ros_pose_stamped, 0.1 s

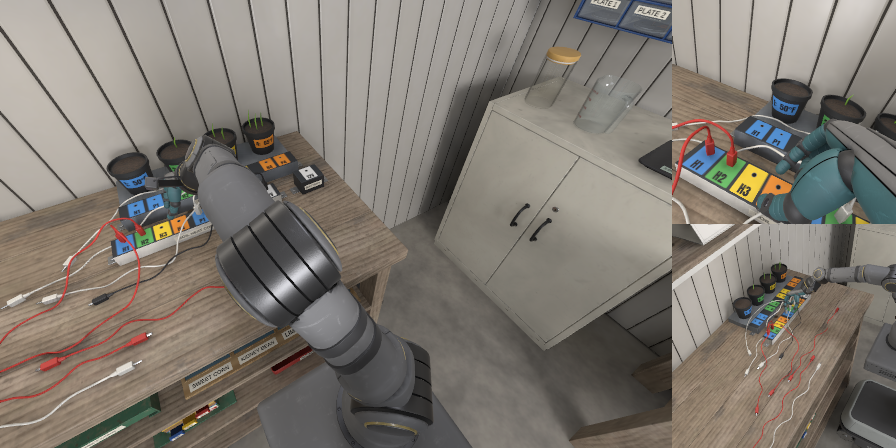R 568 200 116, 0 52 -86, 100 1 0, 14, tips 13 21 105, 13 58 105, 5 37 62. Base. Head -30 49. Camera 7 120 571, 57 -34 -75, -51 -86 0
pose: {position: {x: 0.5677, y: 0.2003, z: 0.1161}, orientation: {x: -0.678, y: -0.685, z: -0.190, w: 0.190}}
gripper: {position: 0.0139}
thumb: {thumb_x: 0.0126, thumb_y: 0.0208, thumb_z: 0.1046}
index: {index_x: 0.0127, index_y: 0.0580, index_z: 0.1051}
middle: {middle_x: 0.0050, middle_y: 0.0367, middle_z: 0.0618}
base: {forward: 0.0000, left: 0.0000, turn_left: 0.000}
head: {pan: -0.532, tilt: 0.849}

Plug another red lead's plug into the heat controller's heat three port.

pose: {position: {x: 0.5213, y: 0.1398, z: 0.1178}, orientation: {x: -0.695, y: -0.708, z: -0.091, w: 0.091}}
gripper: {position: 0.0137}
thumb: {thumb_x: 0.0125, thumb_y: 0.0211, thumb_z: 0.1045}
index: {index_x: 0.0127, index_y: 0.0580, index_z: 0.1053}
middle: {middle_x: 0.0052, middle_y: 0.0369, middle_z: 0.0618}
base: {forward: 0.0000, left: -0.0001, turn_left: 0.000}
